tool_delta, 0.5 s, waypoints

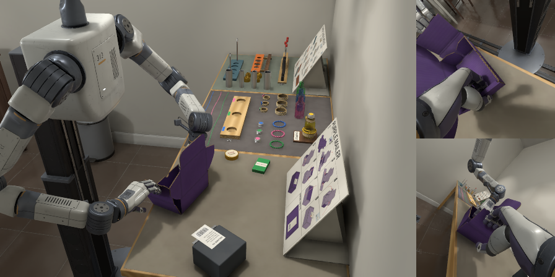R -231 849 993, 37 79 49, 36 -61 70, 50, tips 15 14 125, 21 79 125, 4 80 126, -13 80 122, -28 82 109. L -93 912 1210, 16 95 26, 57 -31 76, 4, tips 16 -37 123, 20 -57 123, 4 -56 122, -12 -54 120, -27 -60 109. Base. Camera 1765, -2 53 85, 100 3 0

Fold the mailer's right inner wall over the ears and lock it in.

R500543530496500500501t500500500i500499500m501500500r500500500 L500499508499501500496t503469485i500513495m500504499r500501500l500500500 B500500500
